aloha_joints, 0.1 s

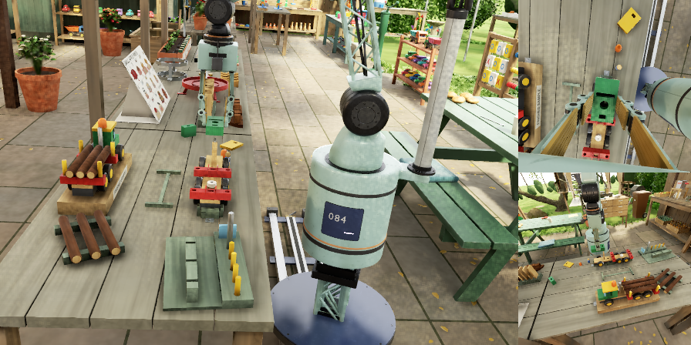R joints 76 11 136 -1 33 83, 136 -452 204, -1 0 -100, -36 93 0, 55. Torso joints 34. Base. Camera 1509 122 667, -88 -26 -40, -32 95 7
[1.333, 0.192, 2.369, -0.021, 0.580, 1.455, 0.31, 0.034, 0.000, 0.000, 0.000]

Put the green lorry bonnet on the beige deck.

[1.333, 0.199, 2.375, -0.011, 0.569, 1.446, 0.26, 0.034, 0.000, 0.000, 0.000]
